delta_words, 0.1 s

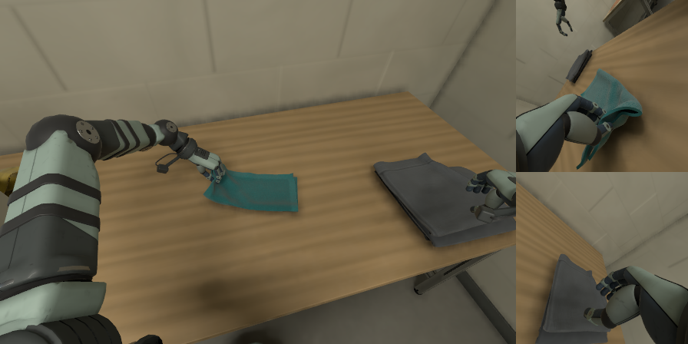R 453 420 295, 8 97 24, 28 -25 93, 33, tips 12 16 104, 17 62 105, 3 62 105, -11 63 102. L -140 589 487, 9 100 -1, -99 9 10, 0, tips 15 -38 102, 19 -51 106, 4 -47 104, -11 -43 102. Base. Head 17 49. Camera 639, 0 75 66, 100 0 0

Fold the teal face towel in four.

R right 0t500500500i500500500m500500500r500500500 L right 6 up 11 tipaway 0t502473482i497523489m500509495r500500500 B500500500
